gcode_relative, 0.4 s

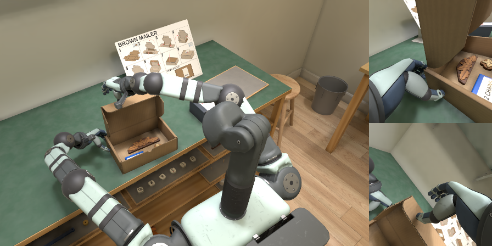R 630 86 1071, 33 13 -93, 90 26 36, 52, tips 13 7 104, 17 71 105, 3 71 105, -11 72 102. L 639 133 845, -32 -57 -76, -87 49 0, 51, tips 12 -7 104, 17 -72 105, 3 -71 105, -10 -72 102. Base. Camera -204 327 1753, 60 -40 -70, -55 -84 1

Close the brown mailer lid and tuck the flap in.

T1 G91 G1 X-15.2 Y1.4 Z-22.7 A-0.1 B0.7 C0.5 S52.1
T2 G91 G1 X0.0 Y0.0 Z0.0 A0.0 B0.0 C0.0 S51.6
